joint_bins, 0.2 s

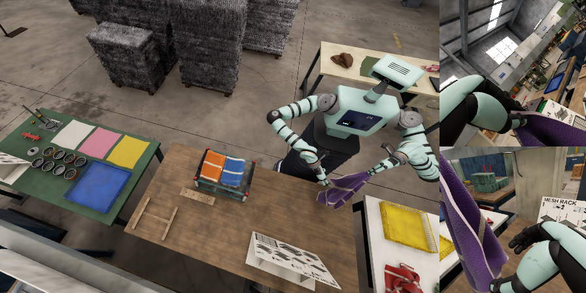R joints 48 69 -52 117 96 -39 69, 435 -110 1178, -22 73 -64, 97 22 -9, 51, tips 13 7 104, 18 71 105, 3 71 105. L joints 62 39 -32 126 66 -84 66, 447 -1 1351, 43 -38 -82, -62 54 -57, 0, tips 15 -31 105, 19 -41 105, 7 -42 106. Torso joints 426. Base. Camera 1000 -600 2125, -51 -14 -85, -31 95 2

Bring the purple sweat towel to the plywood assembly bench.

127 125 126 129 120 129 134 163 128 128 128 128 128 128 128 128 128 128 128 128 128 128 128 128 0 128 128 128 128 128 128 128 128 128 128 128 128 128
